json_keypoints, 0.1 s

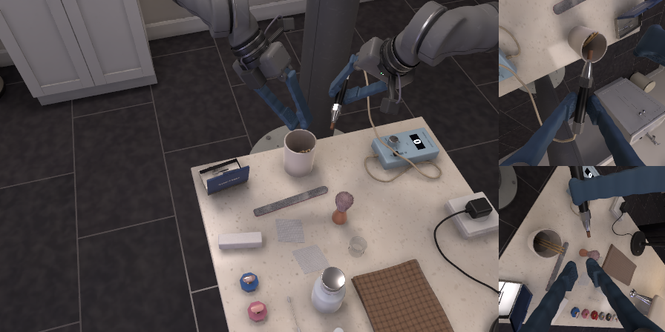R 568 69 962, 6 58 -81, 16 80 58, 16. L 454 128 953, -19 -51 -84, 18 -86 48, 17. Camera 1153 206 1611, -55 -23 -80, -36 93 -2
{"right": {"points": [561.4, -0.7, 1059.1, 565.3, 54.7, 951.2, 571.2, 83.4, 972.2]}, "left": {"points": [476.9, 188.6, 1053.9, 457.6, 111.4, 962.1, 451.1, 143.6, 944.1]}}

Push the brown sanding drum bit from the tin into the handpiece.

{"right": {"points": [556.5, -51.4, 1077.1, 558.1, -5.6, 962.2, 567.4, 42.3, 997.2]}, "left": {"points": [493.6, 198.5, 1044.4, 481.4, 140.7, 939.5, 475.9, 158.6, 932.2]}}
